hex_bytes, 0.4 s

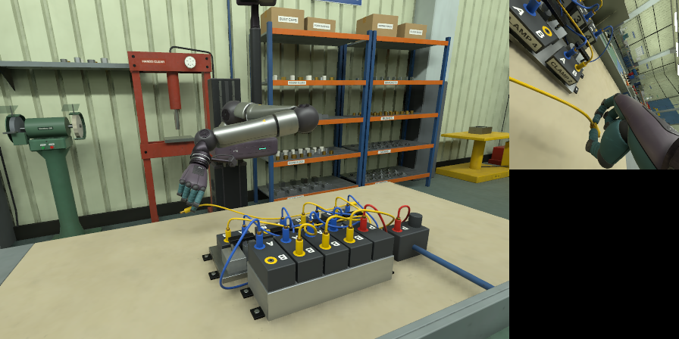R -195 306 724, -35 92 -17, 22 -9 -97, 2, tips 17 35 106, 19 58 108, 7 46 61, -10 43 55, -22 42 50. Base. Camera 1212, -1 25 97, 100 3 0

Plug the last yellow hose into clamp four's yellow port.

8208636C87FD8E386DFFC800800800800800800800800800800800800800800800800800800
